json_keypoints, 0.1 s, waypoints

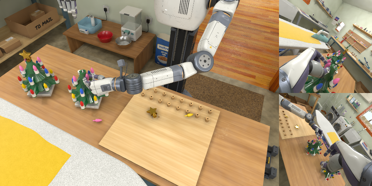R 460 -381 383, 0 0 -100, 83 56 0, 11, tips 15 29 124, 15 66 125, 7 44 75, -10 40 66, -21 39 60. L 639 -212 200, -33 -91 -25, -94 35 -1, 3, tips 15 -35 124, 16 -60 125, 6 -45 63, -10 -43 56, -22 -42 51. Base. Camera 1127 301 843, -59 -31 -74, -46 89 0
{"right": {"points": [460.1, -381.3, 502.8, 447.7, -389.7, 382.8, 473.0, -372.4, 382.9], "thumb": [15.4, 28.9, 124.0], "index": [15.4, 65.5, 125.4], "middle": [6.5, 43.8, 74.5], "ring": [-9.7, 39.9, 66.0], "little": [-21.4, 38.8, 59.7]}, "left": {"points": [679.3, -102.6, 230.2, 628.6, -207.7, 200.1, 649.8, -215.6, 200.3], "thumb": [15.3, -35.0, 123.7], "index": [15.8, -60.2, 124.9], "middle": [6.5, -45.1, 63.0], "ring": [-10.1, -42.8, 55.8], "little": [-21.9, -41.9, 51.0]}, "base": [0.0, 0.0, 0.000]}

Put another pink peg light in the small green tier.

{"right": {"points": [459.8, -381.4, 503.9, 447.4, -389.5, 383.9, 472.3, -372.4, 384.0], "thumb": [15.6, 29.7, 124.0], "index": [14.9, 64.9, 125.5], "middle": [6.5, 43.9, 74.7], "ring": [-9.7, 40.0, 65.4], "little": [-20.9, 39.0, 59.1]}, "left": {"points": [680.2, -103.5, 218.5, 630.1, -208.5, 187.2, 649.1, -215.7, 187.7], "thumb": [16.3, -42.4, 121.8], "index": [16.8, -53.0, 122.8], "middle": [6.4, -45.1, 62.9], "ring": [-10.2, -43.0, 55.4], "little": [-21.4, -41.9, 51.1]}, "base": [0.0, 0.1, 0.000]}
